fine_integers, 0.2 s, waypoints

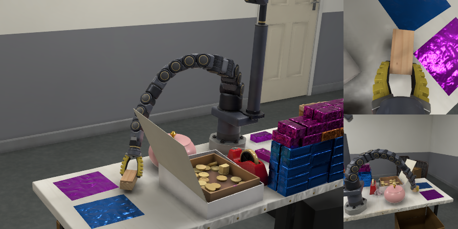R 536 96 44, 38 42 -82, 74 -67 0, 42. Camera 1398 1621 894, -53 -78 -33, -84 55 4
53627,9555,4376,-25501,-11342,-7926,4222

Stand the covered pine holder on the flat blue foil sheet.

56765,12092,4773,-25488,-11359,-7960,3006
